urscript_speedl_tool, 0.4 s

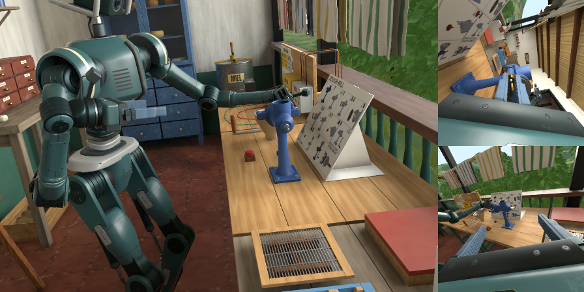R -185 203 913, 84 14 52, 53 -1 -85, 110. L 219 360 1363, 3 0 -100, -45 -89 -2, 13. Base. Camera 560, -4 33 94, 99 11 0

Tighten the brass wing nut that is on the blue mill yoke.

speedl(in_tool([0.000, 0.000, 0.000, 0.00, 0.00, 0.00]), a=5) # right
rq_move(0) # right
speedl(in_tool([-0.002, 0.000, 0.000, 0.01, 0.01, 2.08]), a=5) # left
rq_move(241) # left
set_base([0.000, 0.000, 0.000])
